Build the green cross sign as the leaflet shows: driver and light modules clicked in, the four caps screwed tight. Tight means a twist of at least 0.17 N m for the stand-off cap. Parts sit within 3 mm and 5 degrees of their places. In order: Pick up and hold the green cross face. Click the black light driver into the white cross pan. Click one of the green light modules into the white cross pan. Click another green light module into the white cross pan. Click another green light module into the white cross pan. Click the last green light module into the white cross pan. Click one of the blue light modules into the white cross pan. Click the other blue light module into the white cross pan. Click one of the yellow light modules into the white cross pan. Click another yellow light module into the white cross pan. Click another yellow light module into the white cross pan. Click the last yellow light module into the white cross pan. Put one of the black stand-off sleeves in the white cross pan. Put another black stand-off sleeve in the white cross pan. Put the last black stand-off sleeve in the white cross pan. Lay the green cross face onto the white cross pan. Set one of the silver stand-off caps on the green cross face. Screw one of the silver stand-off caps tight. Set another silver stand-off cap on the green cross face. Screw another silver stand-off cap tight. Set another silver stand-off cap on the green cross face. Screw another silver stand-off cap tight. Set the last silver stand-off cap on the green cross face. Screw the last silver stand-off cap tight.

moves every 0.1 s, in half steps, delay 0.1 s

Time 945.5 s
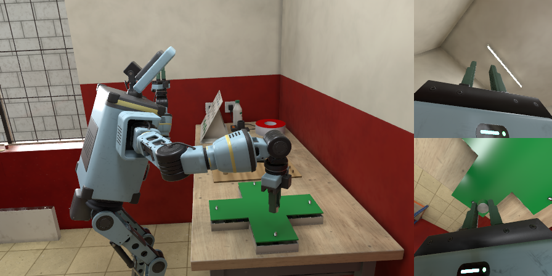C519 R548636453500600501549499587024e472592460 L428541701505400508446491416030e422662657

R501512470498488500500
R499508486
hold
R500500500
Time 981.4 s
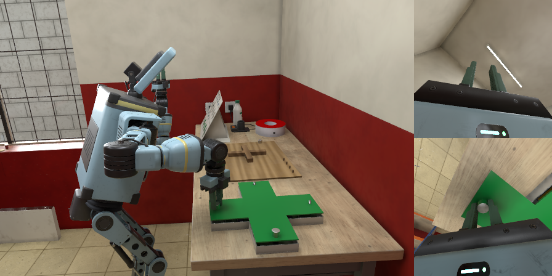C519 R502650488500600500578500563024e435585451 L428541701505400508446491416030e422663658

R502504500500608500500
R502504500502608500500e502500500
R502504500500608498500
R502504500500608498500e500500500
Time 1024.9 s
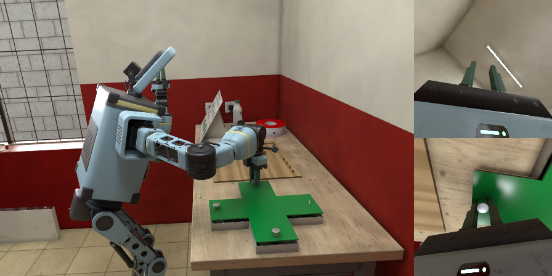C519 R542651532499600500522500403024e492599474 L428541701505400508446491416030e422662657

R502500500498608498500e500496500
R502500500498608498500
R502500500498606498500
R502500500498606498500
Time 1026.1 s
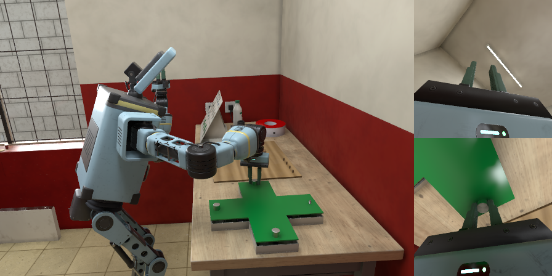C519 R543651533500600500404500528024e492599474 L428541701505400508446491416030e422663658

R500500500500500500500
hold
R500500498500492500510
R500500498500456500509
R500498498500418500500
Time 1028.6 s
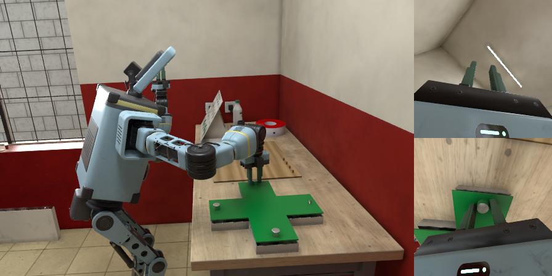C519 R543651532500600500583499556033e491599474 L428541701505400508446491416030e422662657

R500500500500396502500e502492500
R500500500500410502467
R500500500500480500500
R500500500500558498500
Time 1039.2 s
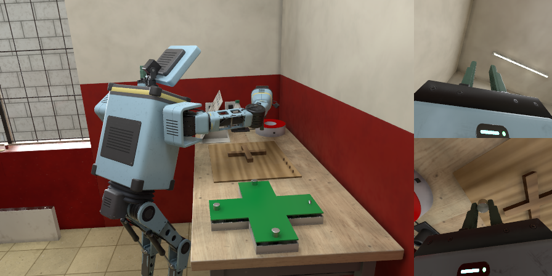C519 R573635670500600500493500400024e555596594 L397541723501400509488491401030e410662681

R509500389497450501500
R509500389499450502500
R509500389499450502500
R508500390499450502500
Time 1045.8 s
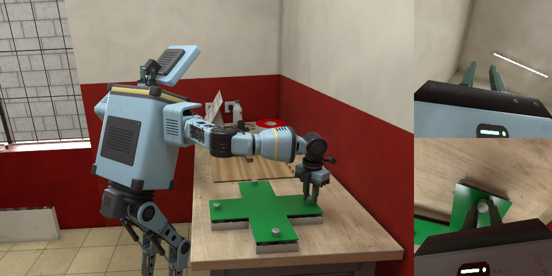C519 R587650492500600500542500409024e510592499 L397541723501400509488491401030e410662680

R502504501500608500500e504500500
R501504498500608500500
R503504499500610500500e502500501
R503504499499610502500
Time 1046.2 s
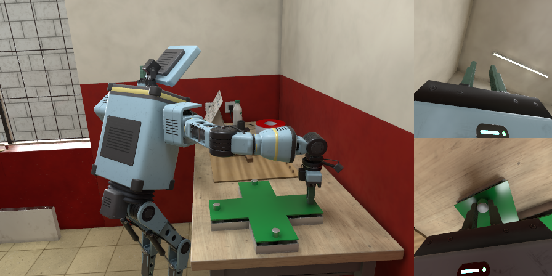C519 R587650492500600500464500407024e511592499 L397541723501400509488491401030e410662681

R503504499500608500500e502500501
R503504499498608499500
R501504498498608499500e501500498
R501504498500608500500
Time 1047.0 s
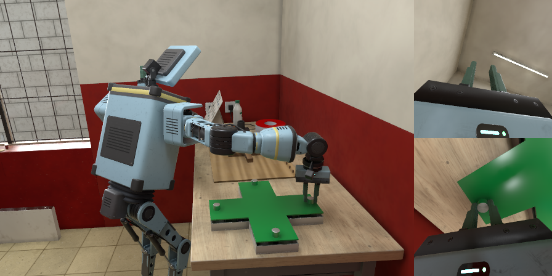C519 R588650492500600500408500539024e511590499 L397541723501400509488491401030e410662681

R501504498500610500500
R501504498500608500500e500498500
R501504498500600500500
R501504498500564500500
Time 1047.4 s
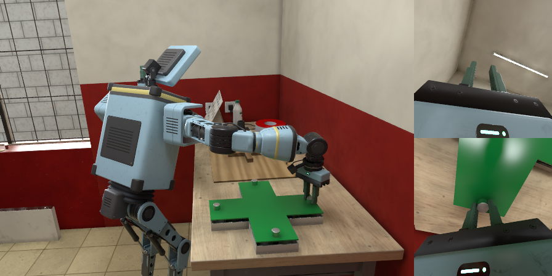C519 R588650492500600500462500592024e511589499 L397541723501400509488491401030e410662681

R500504500500524500500
hold
hold
R500502500499456502510e500508500
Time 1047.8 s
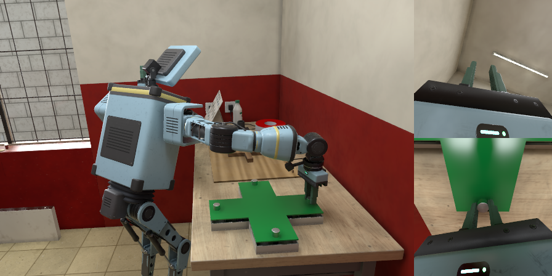C519 R588650492500600500472500596024e511589499 L397541723501400509488491401030e410662680

R500500500499412502509
R500500500500394500500
R498500499500394500500e498506499
R498500499500394500500
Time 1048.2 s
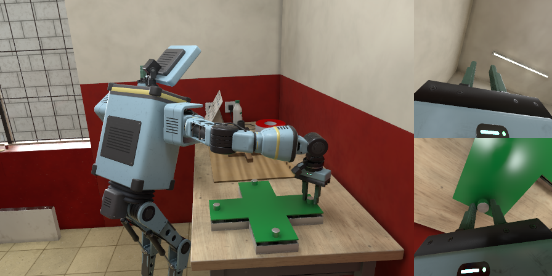C519 R588650492500600500416500554033e511590499 L397541723501400509488491401030e410662681

R500500500500392500500e498506499
R500500500500392500500
R500500500502394501500e500506500
R500500500502394501500
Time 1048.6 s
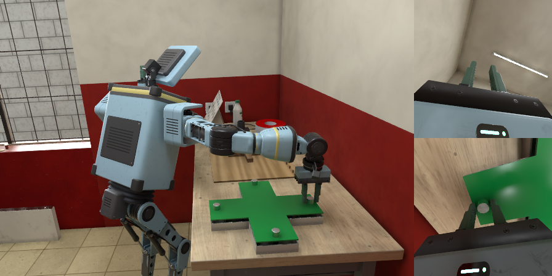C519 R588650492500600500403500477033e511591499 L397541723501400509488491401030e410662681

R502500501500394500500e500504500
R500500500500394500500
R500500500500392500500e496504500
R501500498500392500500
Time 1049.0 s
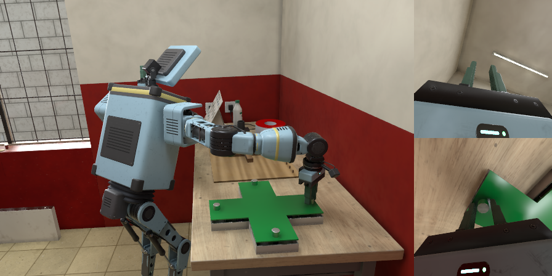C519 R588650492500600500448500414033e511591499 L397541723501400509488491401030e410662681

R500500500500394500500e503504499
R500500500500394500500
R500500500500394500500e498504499
R500500500502394501500
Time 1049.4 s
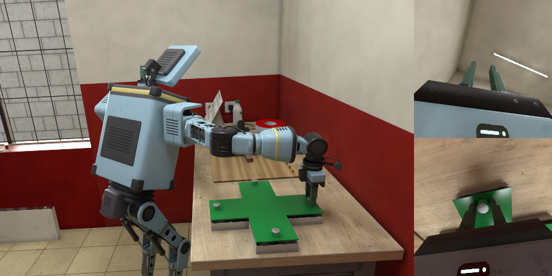C519 R588650492500600499525499403033e511592499 L397541723501400509488491401030e410662681

R500500500502394501500e500504500
R500500500500392500500
R500500500500392500500e496504500
R500500500500394500500
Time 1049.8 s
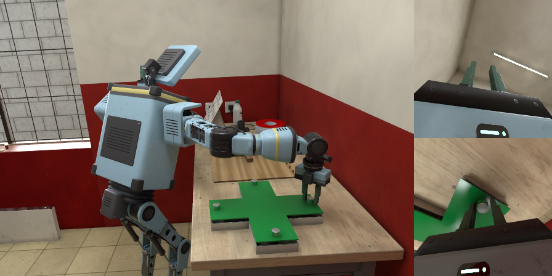C519 R588650492500600500587500451033e511592499 L397541723501400509488491401030e410662680

R500500500500394500500
R500500500500394500500e498504499
R500500500502392501500
R500500500502392501500e502504501
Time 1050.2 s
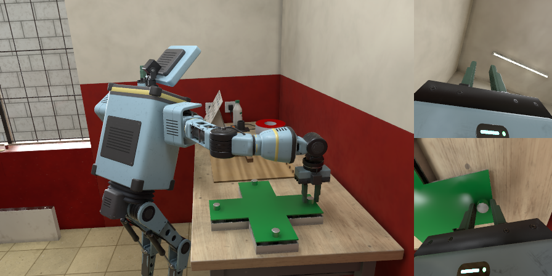C519 R588650492500600500596500528033e511593499 L397541722501400509488491401030e410662681

R500500500500394500500
R500500500500394500500e500504500
R500500500500408500468
R500500500500482500500
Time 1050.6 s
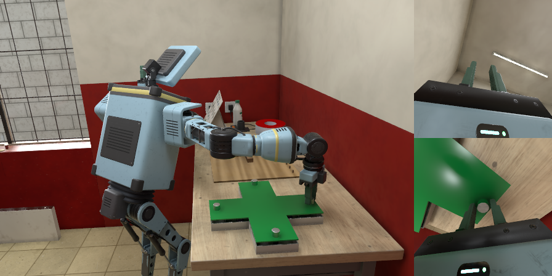C519 R588650492500600500551500586025e511593499 L397541723501400509488491401030e410662681

R500500500500562500500e500500500
R500502500500600500500
R500502500500606500500e500500500
R500502500500606500500
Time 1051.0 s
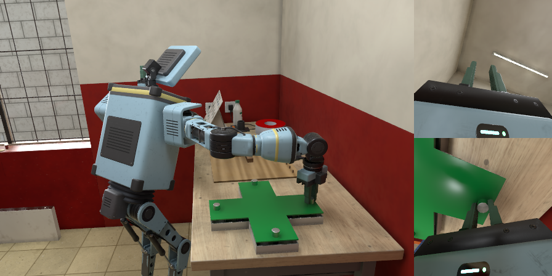C519 R588650492500600500591500542023e511593499 L397541723501400509488491401030e410662681

R500502500500606500500e503502499
R500502500500606500500
R500502500500608500500e503500499
R502502501499608502500
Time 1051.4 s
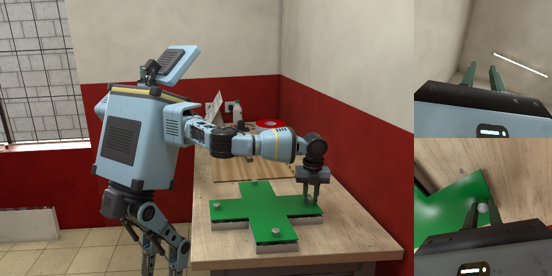C519 R588650492500600500594500465023e511593499 L397541723501400509488491401030e410662680

R502502501500606500500e504500500
R502502501500606500500
R502502501500606500500e500502500
R503502499500606500500
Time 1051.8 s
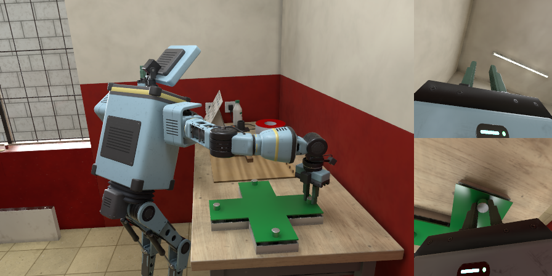C519 R587650492500600500541500409023e511592499 L397541723501400509488491401030e410662680

R503502499500608500500
R503502499500608500500e502498501
R503502499498606499500
R503502499498606499500e500500500
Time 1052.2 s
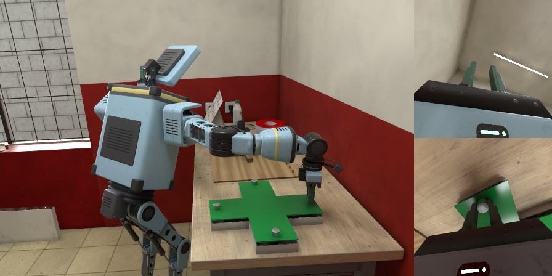C519 R587650492500600500463500407023e511591499 L397541723501400509488491401030e410662680

R503502499500608500500
R503502499500608500500e502500501
R501502498499606502500
R501502498499606502500e502498501
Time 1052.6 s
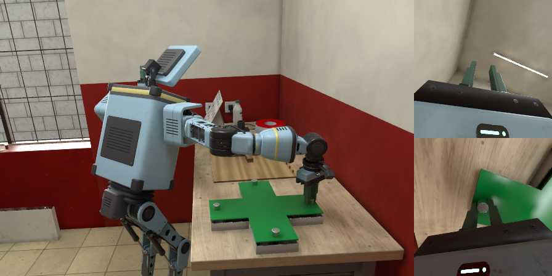C519 R588650492500600501408500462023e511591499 L397541723501400509488491401030e410662681

R501502498497608501500
R501502498497608501500e502498501
R501502498500606500500
R501502498500606500500
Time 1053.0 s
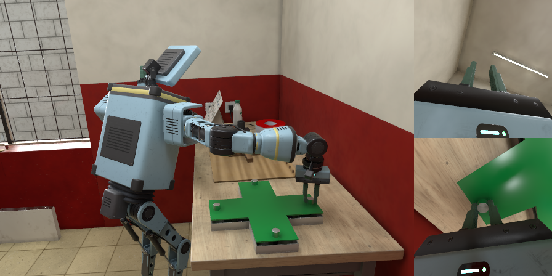C519 R588651492500600500408500539023e511590499 L397541723501400509488491401030e410662681

R501502498500608500500e500500500
R501502498500608500500
R501502498500600500500
R500502500500562500500
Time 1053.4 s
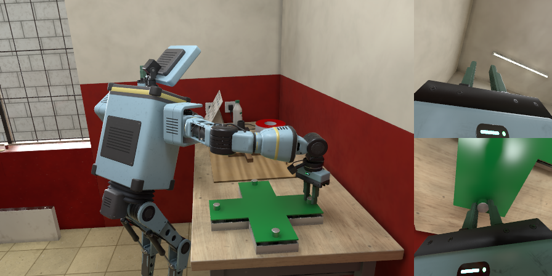C519 R588651492500600500463500593023e511589499 L397541723501400509488491401030e410662680

R500502500500522500500
hold
hold
R500500500500454500510e498508499
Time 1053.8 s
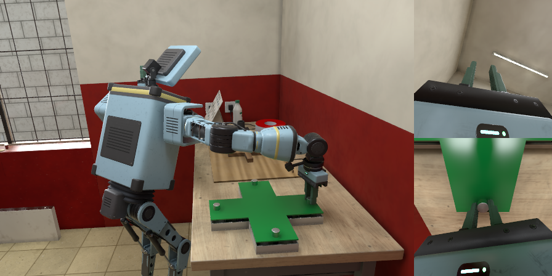C519 R588651492500600500472500596023e511589499 L397541723501400509488491401030e410662680

R500500500500410500509
R500500500500394500500e503506499
R500500500500394500500
R500500500500394500500e500506500
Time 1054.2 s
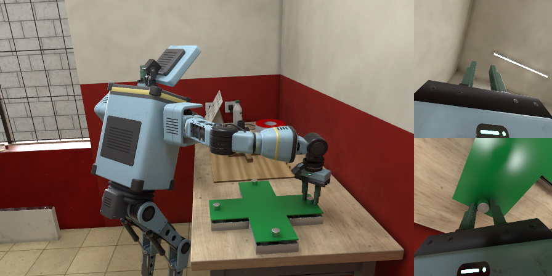C519 R588651492500600500416500554032e511590499 L397541723501400509488491401030e410662680

R500500500500394500500
R500500500500392500500
R500500500500392500500e498504499
R500500500500394500500
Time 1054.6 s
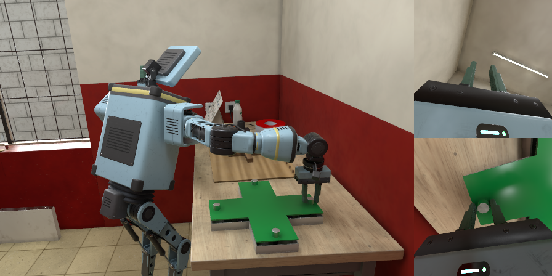C519 R588651492500600500403500477032e511591499 L397541723501400509488491401030e410662681

R500500500500394500500e498506499
R500500500500394500500
R500500500500394500500e503504499
R500500500500394500500
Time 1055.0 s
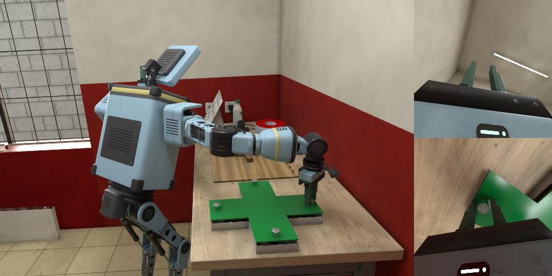C519 R588651492500600500448500414032e511592499 L397541723501400509488491401030e410662681

R500500500500392500500e503504499
R500500500500392500500
R500500500500394500500e503504499
R500500500500394500500
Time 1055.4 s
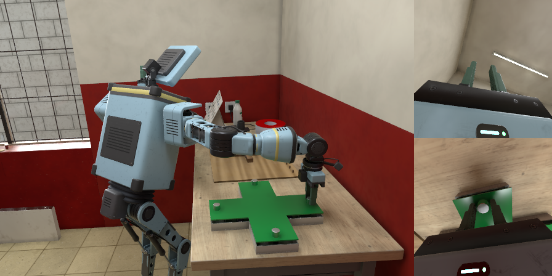C519 R588651492500600500525500403032e511592499 L397541723501400509488491401030e410662681

R500500500502394501500e497504501
R498500499502394501500
R500500500500394500500e500504500
R500500500500392500500
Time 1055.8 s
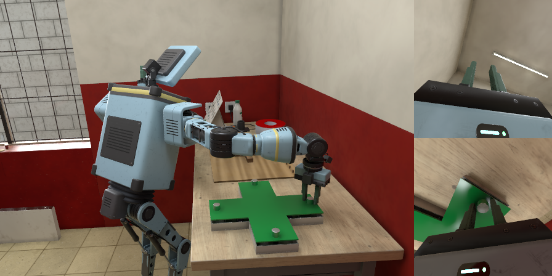C519 R588651492500600500587500450032e511593499 L397541723501400509488491401030e410662681

R500500500500392500500e503504499
R501500498500394500500
R500500500500394500500e503504499
R500500500500394500500
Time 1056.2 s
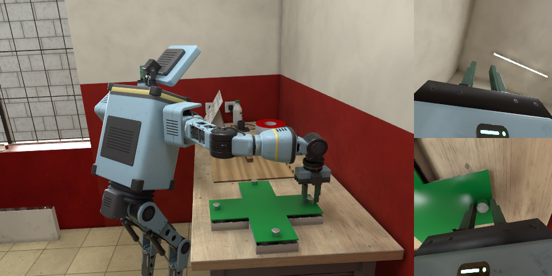C519 R588651492500600500596500528032e511593499 L397541723501400509488491401030e410662680

R500500500500394500500
R500500500500392500500e500502500
R500500500500408500468
R500500500500482500500
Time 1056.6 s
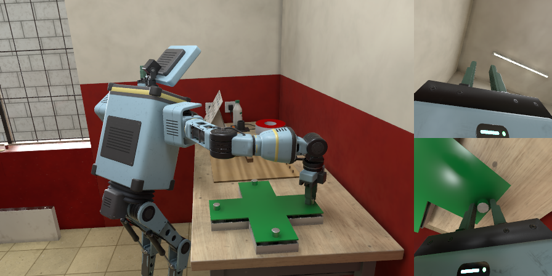C519 R588651492501600500551500586024e510593499 L397541723501400509488491401030e410662681

R500500500500562500500e500502500
R500502500500600500500
R500502500500606500500e500500500
R500502500500606500500
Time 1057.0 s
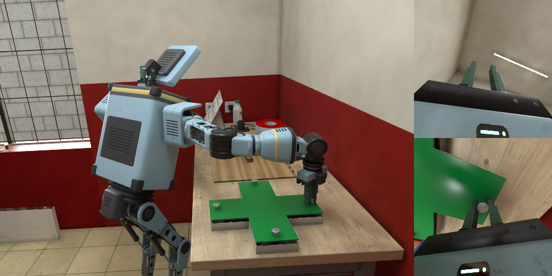C519 R588651492500600500590500543023e510593499 L397541723501400509488491401030e410662681

R500502500500606500500e500498500
R500502500500606500500
R500502500500608500500e500500500
R502502501500608500500
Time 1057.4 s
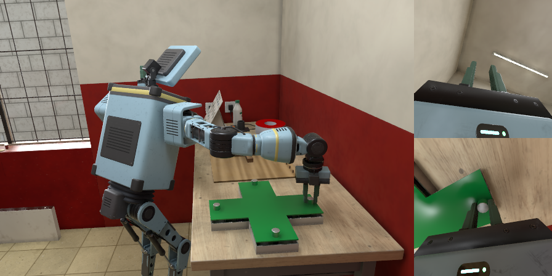C519 R588651492500600500594500465023e510592499 L397541723501400509488491401030e410662681

R502502501500608500500e502502501
R502502501500606500500
R502502501500606500500e504502500
R502502501500606500500
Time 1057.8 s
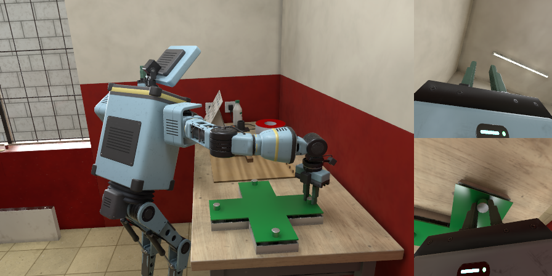C519 R587651492500600500541500409023e511592499 L397541723501400509488491401030e410662681

R503502499500608500500e502500501
R503502499500608500500
R503502499500606500500e497500501
R503502499498606499500
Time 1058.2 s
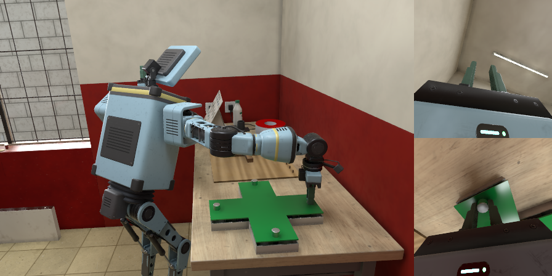C519 R587651492500600500463500407023e511592499 L397541723501400509488491401030e410662681

R503502499498608499500e500498500
R503502499500608500500
R501502498500606500500e500498500
R501502498498606499500
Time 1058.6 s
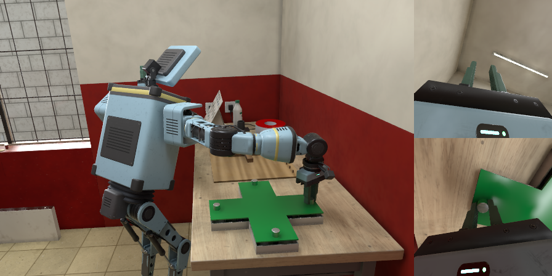C519 R588651492500600500408500462023e511591499 L397541723501400509488491401030e410662681

R501502498500606500500e500498500
R501502498500606500500
R501502498500608500500e500500500
R501502498499608502500
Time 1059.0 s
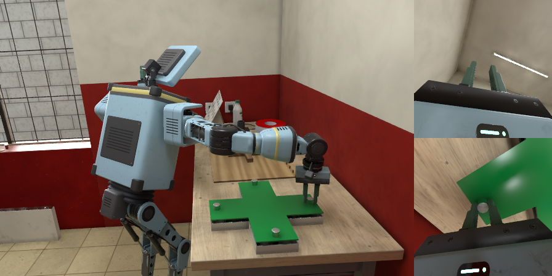C519 R588651492500600500408500540023e511590499 L397541723501400509488491401030e410662681

R501502498499606502500e503498502
R501502498500606500500
R501502498500600500500e500500500
R500502500500562500500
